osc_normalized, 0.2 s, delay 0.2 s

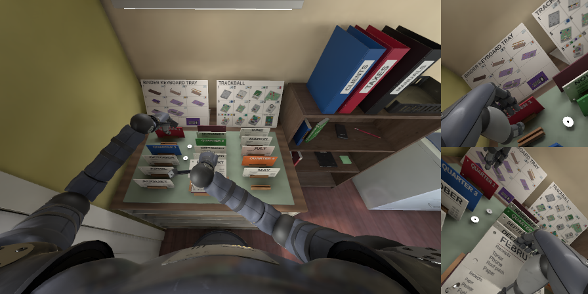R 433 62 119, 8 -5 -100, 100 1 8, 88, tips 15 -7 124, 21 95 125, 4 96 125, -13 95 121, -27 91 109. L 620 255 173, 17 -1 -99, -99 1 -17, 20, tips 15 -29 125, 21 -65 125, 4 -64 125, -13 -65 122, -27 -67 110. Base. Head 0 54. Camera 123 1 716, 58 0 -81, 0 -100 0

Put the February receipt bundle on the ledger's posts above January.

[0.000, 0.000, 0.000, 0.000, 0.000, 0.000, -0.52, 0.000, 0.000, 0.000, 0.000, 0.000, 0.000, 0.000, 0.000, 0.000, 0.000, 0.000, 0.000, 0.000, 0.000, 0.000, 0.000, 0.000, 0.000, 0.000, 0.000, 0.000, 0.58, 0.000, 0.000, 0.000, 0.000, 0.000, 0.000, 0.000, 0.000, 0.000, 0.000, 0.000, 0.000, 0.000, 0.000, 0.000, 0.000, 0.000, 0.000, 0.000, 0.000]
